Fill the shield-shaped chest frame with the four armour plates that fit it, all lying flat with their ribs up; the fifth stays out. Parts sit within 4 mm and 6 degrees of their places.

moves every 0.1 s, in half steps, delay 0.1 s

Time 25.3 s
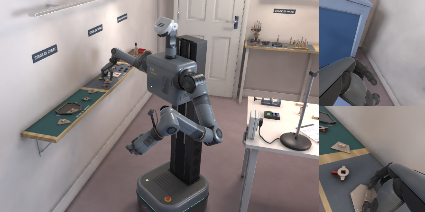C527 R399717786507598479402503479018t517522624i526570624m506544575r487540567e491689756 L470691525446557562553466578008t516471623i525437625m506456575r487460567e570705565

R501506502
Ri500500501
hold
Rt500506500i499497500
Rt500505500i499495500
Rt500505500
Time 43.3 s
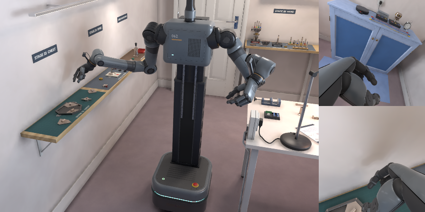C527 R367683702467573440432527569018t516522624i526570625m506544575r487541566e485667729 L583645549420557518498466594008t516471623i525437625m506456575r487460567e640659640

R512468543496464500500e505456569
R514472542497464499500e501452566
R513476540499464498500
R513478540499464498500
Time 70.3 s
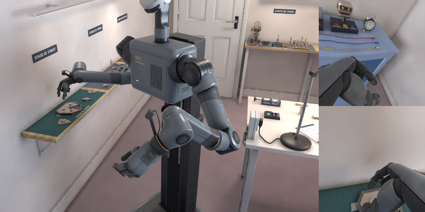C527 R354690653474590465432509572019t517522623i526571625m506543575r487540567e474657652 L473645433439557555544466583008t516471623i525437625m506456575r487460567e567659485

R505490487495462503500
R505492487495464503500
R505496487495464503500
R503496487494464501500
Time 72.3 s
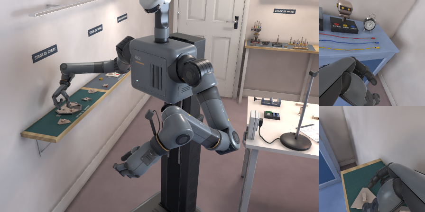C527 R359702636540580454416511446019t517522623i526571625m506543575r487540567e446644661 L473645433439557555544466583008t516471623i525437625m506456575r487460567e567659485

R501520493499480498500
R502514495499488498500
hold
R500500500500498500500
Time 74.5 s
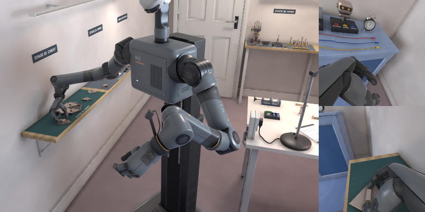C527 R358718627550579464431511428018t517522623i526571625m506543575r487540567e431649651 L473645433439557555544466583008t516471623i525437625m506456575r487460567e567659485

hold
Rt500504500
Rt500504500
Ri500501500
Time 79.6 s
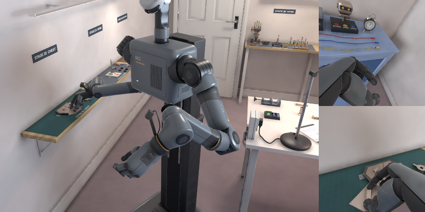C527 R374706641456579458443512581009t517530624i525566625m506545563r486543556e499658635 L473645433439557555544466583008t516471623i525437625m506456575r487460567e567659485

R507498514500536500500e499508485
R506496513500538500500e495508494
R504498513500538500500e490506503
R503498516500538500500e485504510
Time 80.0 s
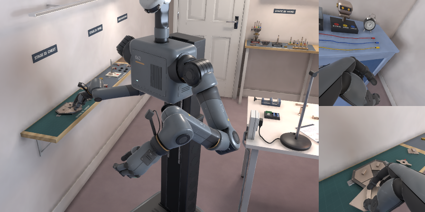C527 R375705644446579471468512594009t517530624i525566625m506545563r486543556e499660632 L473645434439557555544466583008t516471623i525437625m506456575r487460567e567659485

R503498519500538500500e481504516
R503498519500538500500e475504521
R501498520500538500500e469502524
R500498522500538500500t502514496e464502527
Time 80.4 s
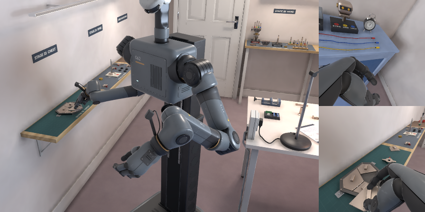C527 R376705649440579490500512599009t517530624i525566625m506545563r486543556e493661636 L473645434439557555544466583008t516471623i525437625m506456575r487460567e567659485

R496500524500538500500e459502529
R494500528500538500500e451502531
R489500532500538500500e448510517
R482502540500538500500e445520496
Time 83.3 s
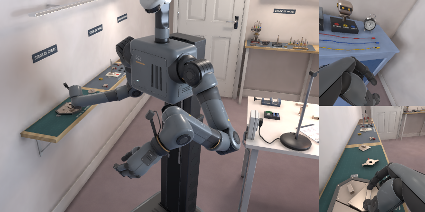C527 R367716669444579526558515580010t518529624i525565624m506545563r486543556e467669635 L473645433439557555544466583008t516471623i525437625m506456575r487460567e567659485

R501510502499496498500
R501508502499494498500
R503506501497494499500
R503504501498492501500
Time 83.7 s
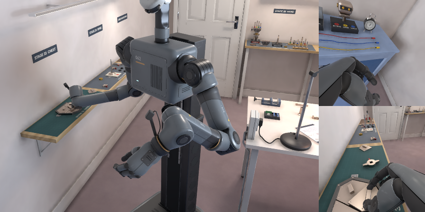C527 R367716669444579524556515582010t518528624i525565624m506545563r486543556e469669635 L473645433439557555544466583008t516471623i525437625m506456575r487460567e567659485

R501502502500492500500
R500498500500494500500
R502498499500494500500
R502500499
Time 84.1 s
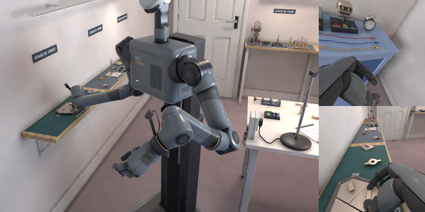C527 R368716669443579521552515584009t517529624i525565625m506545563r486543556e470668636 L473645434439557555544466583008t516471623i525437625m506456575r487460567e567659485

R503504501501498502500
R501508502
R502508499t502516495i499488496
Rt502515496
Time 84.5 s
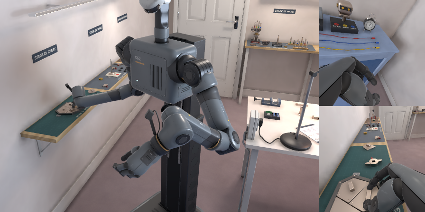C527 R368717669442578521550515585010t517529624i525565625m506545563r486543556e471668636 L473645433439557555544466583008t516471623i525437625m506456575r487460567e567659485

R500506500499500498500
hold
hold
R500504500t501507498i500494498
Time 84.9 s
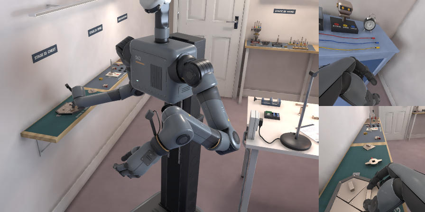C527 R368717669442579521550515585009t517529624i525565624m506545563r486543556e471668636 L473645433439557555544466583008t516471623i525437625m506456575r487460567e567659485

R500500500t500499500i500499500
R500498500i500501500
Rt500499500i500501500
R500496500t500499500i500502500
R500492500t500498500i500503500
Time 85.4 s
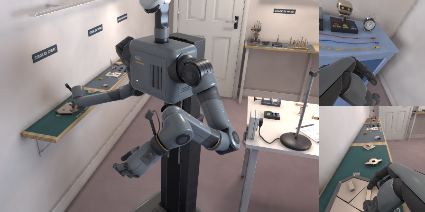C527 R368717669442579520550515585013t517527624i525567625m506545563r486543556e471668636 L473645434439557555544466583008t516471623i525437625m506456575r487460567e567659485

R501490502t500496500i500504500
R503488501t500495500i500502500m500499503r500499502e503494510
R502482499t500497500m500500506r500499505
R502474499m500501507r500499505
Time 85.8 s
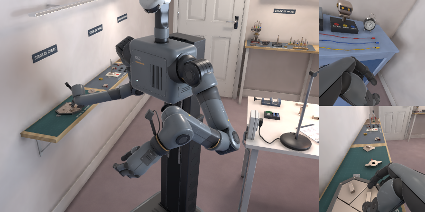C527 R368714669442579520550515585018t517523624i526570625m506544565r487542557e471667637 L473645433439557555544466583008t516471623i525437625m506456575r487460567e567659485

R506466495499500503500m500500506r500499505
R516460488498500505500t500497500i500503500m500500505r500499505
R530456479497498508500t500494500i501506500m500499504r500499505
R540456473496498511500t500494500
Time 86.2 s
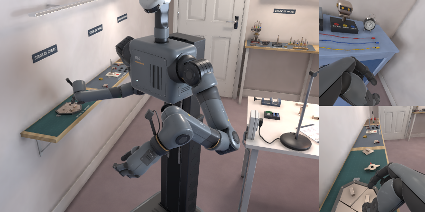C527 R371705666439577519549518585022t517520624i526573625m506544573r487540565e477666637 L473645433439557555544466583008t516471623i525437625m506456575r487460567e567659485

R551456468495500513500e564488491
R558456463494500514500e572482487
R554458465494500514500e569482482
R546464471495500513500e560482482
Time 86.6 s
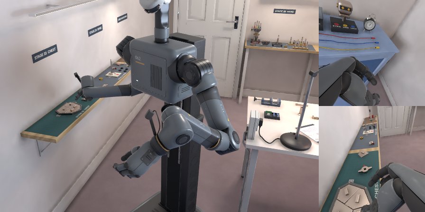C527 R381696660432572516547525584027t517516624i526576625m506544574r487540567e488664635 L473645433439557555544466583008t516471623i525437625m506456575r487460567e567659485

R531476478497498508500e543482492
R520486486498498505500e527482505
R509494496e512490507
Re504496503
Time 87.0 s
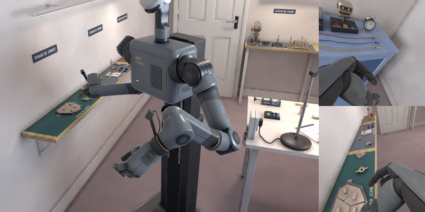C527 R387691656428568515545530584027t517516624i526576625m506544574r487540567e498660633 L473645433439557555544466583008t516471623i525437625m506456575r487460567e567659485

hold
hold
hold
hold
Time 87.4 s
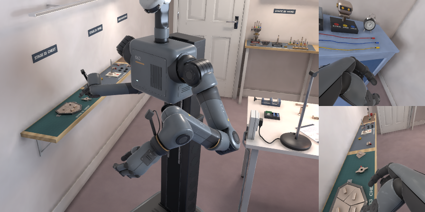C527 R387691656428568515545530584027t517516624i526576625m506544574r487540567e498660633 L473645433439557555544466583008t516471623i525437625m506456575r487460567e567659485

hold
hold
hold
hold
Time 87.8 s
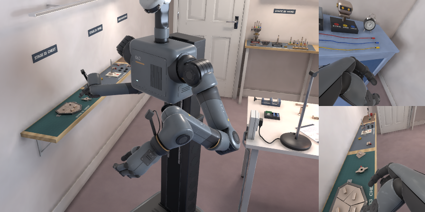C527 R387691656428568515545530584027t517516624i526576625m506544574r487540567e498660633 L473645433439557555544466583008t516471623i525437625m506456575r487460567e567659485

hold
hold
hold
hold
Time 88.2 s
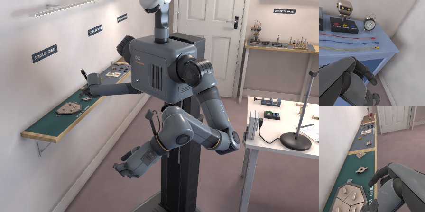C527 R387691656428568515545530584027t517516624i526576625m506544574r487540567e498660633 L473645433439557555544466583008t516471623i525437625m506456575r487460567e567659485

done
